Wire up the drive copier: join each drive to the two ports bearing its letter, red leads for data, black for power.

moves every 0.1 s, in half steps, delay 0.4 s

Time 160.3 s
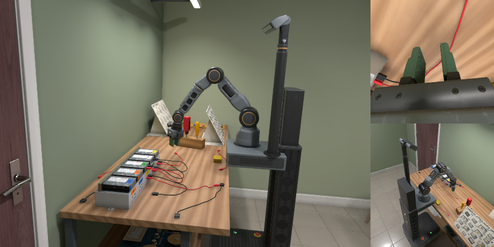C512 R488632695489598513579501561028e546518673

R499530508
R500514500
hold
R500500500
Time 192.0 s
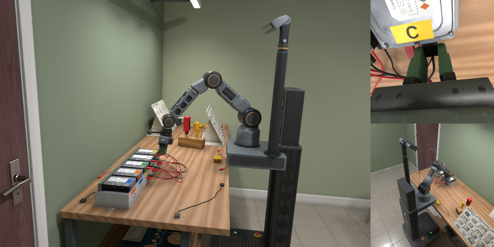C512 R472631644484599502512500599020e540523650

hold
R490502501
R496502500
R500500500500498504500
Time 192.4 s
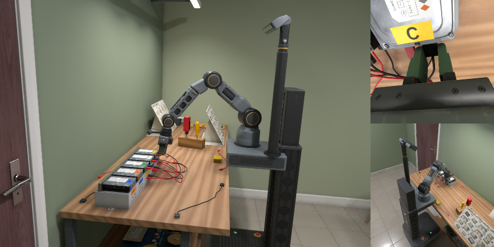C512 R472631644485599502513500599020e539523650

R502500500
R504500500
hold
hold
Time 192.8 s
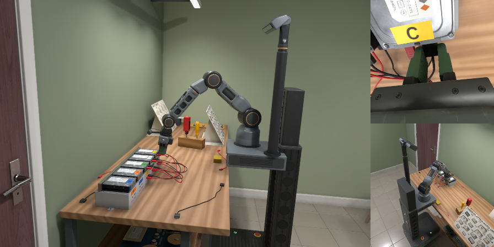C512 R472631644483599502512500599020e540522650

R502500500500500498510
R502500500500500498505
R502500500500500500500
hold
R502494496
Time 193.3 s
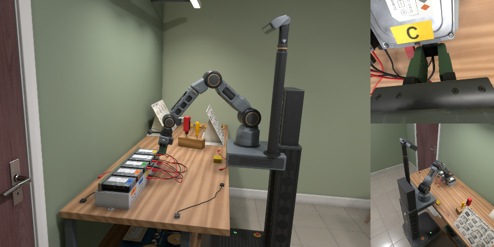C512 R472631644483598501512501599020e540522650

R504482498
R512464499500502500503
R526446499
R514448518500508502500
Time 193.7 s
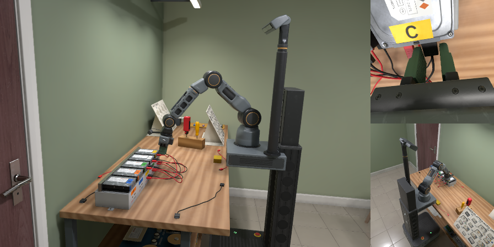C512 R472631644483598502512501599025e541522650

R478472556500516504500
R442500584499524506500
R427516592499530508500
R421522590501532510500
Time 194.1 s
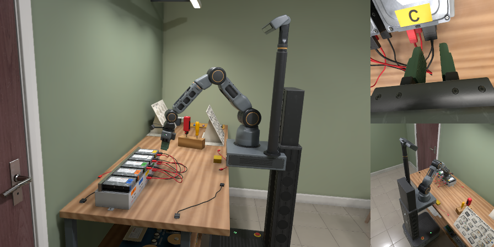C512 R476621645482598502515501599028e547515651

R416526587503534512500
R410528582503536512500
R407526578503536510500
R406526570503532510500
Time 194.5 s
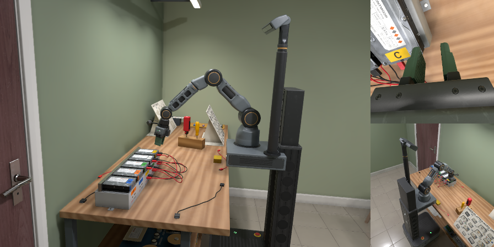C512 R461623664477597506535503594028e539522658

R409528560503528508500
R418534549503522506500
R438550535501516506500
R461558522502510504500
